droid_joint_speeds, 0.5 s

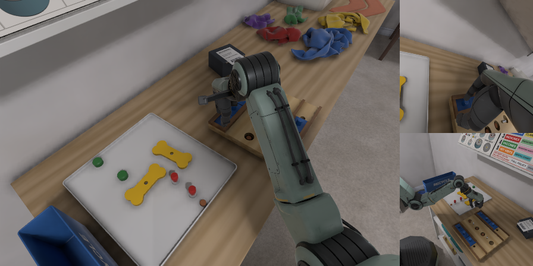R joints 23 22 101 -6 -86 9, 650 -249 104, 1 0 -100, 83 -55 1, 22, tips 19 25 149, 20 81 150, 8 52 89, -13 48 79. Torso joints 609. Base. Camera 362 101 573, 47 -42 -78, -69 -72 -3

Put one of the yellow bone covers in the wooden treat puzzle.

[-0.46, 0.08, -0.12, -0.63, -0.24, 0.95, 0.88, 0.000, 0.005, 0.000, 0.002, -0.008, -0.001, 0.000, 0.002, 0.000, 0.000, 0.000, -0.002, 0.000, 0.000, 0.000, 0.000]
